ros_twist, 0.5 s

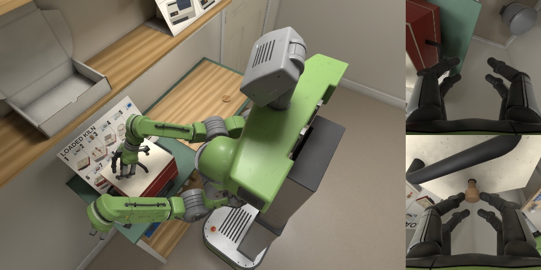R 478 329 240, 18 55 -82, -95 31 0, 23, tips 18 -21 147, 18 18 147, -18 15 146, -18 -15 146. L 390 498 209, 36 11 -93, -30 95 0, 49, tips 19 33 147, 18 -33 146, -18 -32 146, -18 33 147. Base. Camera -68 457 1116, 35 -45 -82, -81 -58 -3

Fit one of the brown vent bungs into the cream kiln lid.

right_twist: {linear: {x: 0.000, y: -0.001, z: -0.045}, angular: {x: 0.00, y: 0.00, z: 0.00}}
right_gripper: {position: 0.008}
right_thumb: {thumb_x: 0.000, thumb_y: 0.004, thumb_z: -0.001}
right_index: {index_x: -0.002, index_y: -0.007, index_z: -0.003}
right_middle: {middle_x: 0.000, middle_y: -0.008, middle_z: -0.003}
right_ring: {ring_x: 0.000, ring_y: 0.008, ring_z: -0.003}
left_twist: {linear: {x: 0.000, y: 0.000, z: 0.000}, angular: {x: 0.00, y: 0.00, z: 0.00}}
left_gripper: {position: 0.050}
left_thumb: {thumb_x: 0.000, thumb_y: 0.000, thumb_z: 0.000}
left_index: {index_x: 0.000, index_y: 0.000, index_z: 0.000}
left_middle: {middle_x: 0.000, middle_y: 0.000, middle_z: 0.000}
left_ring: {ring_x: 0.000, ring_y: 0.000, ring_z: 0.000}
cmd_vel: {linear: {x: 0.000, y: 0.000}, angular: {z: 0.000}}
